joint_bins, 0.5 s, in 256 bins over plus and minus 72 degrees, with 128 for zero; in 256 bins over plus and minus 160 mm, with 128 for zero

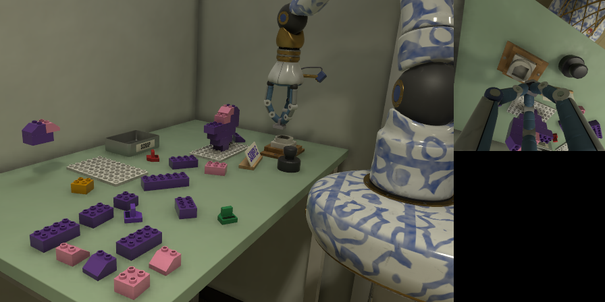R joints 70 22 37 113 -17 49 -105, 377 -261 105, 1 -2 -100, 17 99 -1, 4, tips 0 -10 145, 9 4 146, -9 4 146. Torso joints 434. Base. Camera 113 745 323, 37 -88 -30, -92 -40 5

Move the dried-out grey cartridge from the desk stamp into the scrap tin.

100 119 133 140 133 119 173 24 128 128 128 128 128 128 128 129 127 128 128 128 128
